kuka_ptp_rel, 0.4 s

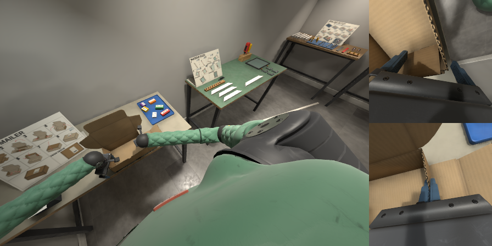R joints 24 31 -60 108 1 -74 66, 693 -80 39, 64 -1 -77, -2 -100 0, 2. L joints 51 47 -89 111 44 -71 -54, 623 177 33, 18 0 -98, -80 59 -15, 110. Torso joints 932. Base. Camera 119 -44 845, 49 -38 -79, -60 -80 0

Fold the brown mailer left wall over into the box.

R: GRIP(0.4)
L: PTP_REL {A1 7.28, A2 2.00, A3 -10.52, A4 0.55, A5 -13.14, A6 8.34, A7 -33.66}
L: GRIP(110.0)
SET_torso({t1 -0.9})
